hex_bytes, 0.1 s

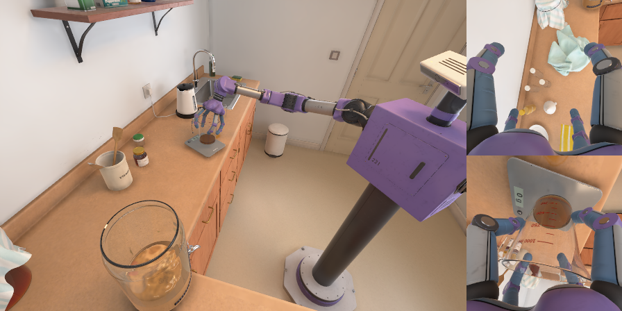R -129 698 1087, -36 86 -35, 41 -19 -89, 102, tips 0 -64 178, 81 1 179, 0 57 178, -55 0 177. L 635 255 -146, -64 75 -14, -46 -23 86, 195, tips 0 110 179, 110 0 179, 0 -110 179, -110 0 179. Camera 1750, 3 64 77, 100 -5 0

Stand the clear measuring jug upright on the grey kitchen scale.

8098008188008008008D6800800800800800800800800800800800800800800800800800800000800800800800800800800800800800800800
